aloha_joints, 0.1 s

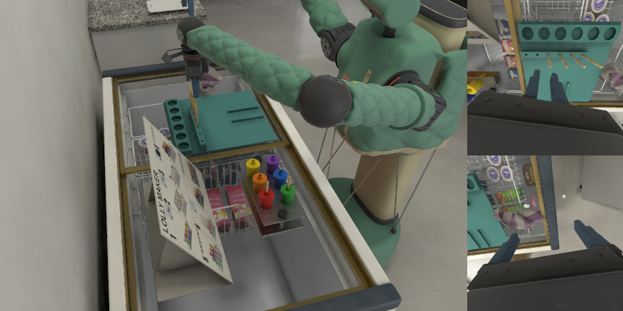R joints -11 117 24 104 119 -94 23, 632 -556 272, 0 0 -100, 0 -100 0, 110. L joints 117 22 -100 96 -65 88 -125, 730 -60 194, 0 1 -100, -29 -96 0, 22. Torso joints 474. Base. Camera 967 1026 906, -24 -70 -67, -95 32 0
[2.047, 0.378, -1.753, 1.681, -1.139, 1.528, -2.180, 0.20, -0.185, 2.049, 0.415, 1.811, 2.072, -1.637, 0.403, 1.00, 0.474, 0.000, 0.000, 0.000]

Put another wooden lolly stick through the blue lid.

[2.031, 0.363, -1.761, 1.680, -1.155, 1.504, -2.167, 0.20, -0.184, 2.049, 0.415, 1.813, 2.072, -1.637, 0.404, 1.00, 0.474, 0.000, 0.000, 0.000]
